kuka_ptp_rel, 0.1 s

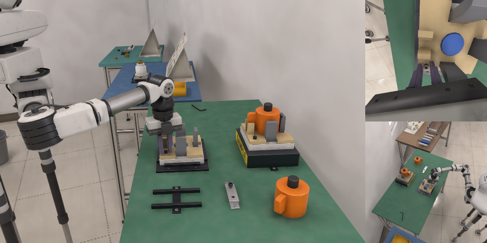R joints 62 96 -83 112 -82 94 -65, 695 -45 56, 0 0 -100, 91 42 0, 19. Torso joints 579. Base. Camera 865 -930 559, -11 91 -41, 99 10 -4

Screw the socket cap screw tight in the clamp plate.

PTP_REL {A1 -0.03, A2 -0.45, A3 0.38, A4 0.02, A5 -0.24, A6 0.46, A7 -12.49}
